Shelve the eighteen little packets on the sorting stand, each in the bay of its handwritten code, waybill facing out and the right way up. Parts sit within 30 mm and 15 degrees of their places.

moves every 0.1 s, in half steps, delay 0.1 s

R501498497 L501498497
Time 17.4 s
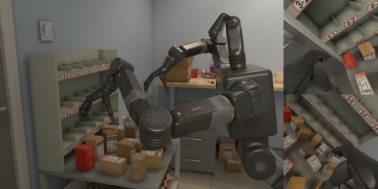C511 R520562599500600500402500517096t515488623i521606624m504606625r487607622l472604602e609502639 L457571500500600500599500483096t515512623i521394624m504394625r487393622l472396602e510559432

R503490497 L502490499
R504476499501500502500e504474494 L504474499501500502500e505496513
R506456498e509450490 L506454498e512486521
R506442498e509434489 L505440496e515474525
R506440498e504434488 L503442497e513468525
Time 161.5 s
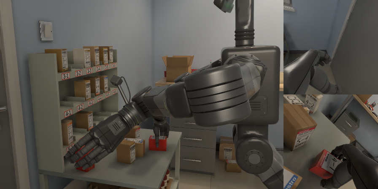C511 R520623568500600500516500599071t515503625i521590626m504589626r488589622l473590609e559553603 L459568415426564521528500596075t515498625i521408626m504408625r487408622l472406608e533521362

Rt500504500i500497500m500495500r500495500l500498500
Rt500503500i500497500m500495500r500495500l499501499
Rt500503500i500497500m500495500r500495500l499503498
Rt500504500i500497500m500495500r500495500l499503498
Rt500504500i500497500m500495500r500495500l499503498
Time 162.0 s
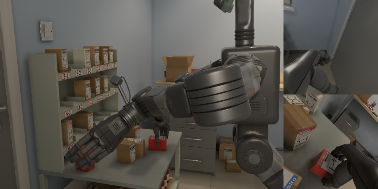C511 R520623568500600500516500599060t515509625i521585626m504581626r487581622l473583611e559553603 L459568415426564521528500596075t515498625i521408626m504408625r487408622l472406608e533521362

Rt500504500i500497500m500494500r500495500l499508498
Rt500504500i500496500m500494500r500495500
Rt500499500m500500499r500495500
Ri500496500r500498500
Ri500495500r500501500
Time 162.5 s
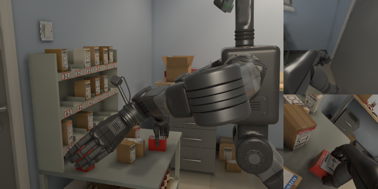C511 R520623568500600500516500599054t516510625i521581626m504577625r487575622l472590609e559553603 L459568415426564521528500596075t515498625i521408626m504408625r487408622l472406608e533521362

Ri500495499
Ri500494500
Rt499502500i500498500
Rt500508499i500497499m500499500r500499500
Rt500514499i500495499m500497500r500498500
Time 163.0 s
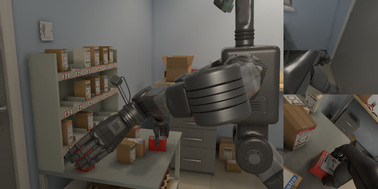C511 R520623568500600500516500599053t515509625i521576626m504578625r487576622l472590609e559553603 L459568415426564521528500596075t515498625i521408626m504408625r487408622l472406608e533521362

R501496502t501516499i500492499
R501478504499494503500t501514499i500491499r500497499e501482510
R500458506498488507500t501515498i500489498m500495499e508470518
R499448509501478515500e517464526
R497448510504470518500
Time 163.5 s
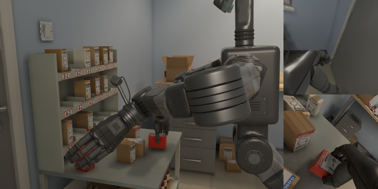C511 R520618569497600500511501599049t516512625i521576625m504576625r487575621l472590609e560550605 L459568415426564521528500596075t515498625i521408626m504408625r487408622l472406608e533521362

R494452508507466521500
R492452507507466521500
R490456501510466522500
R487458498512466521500
R482464491513466521500
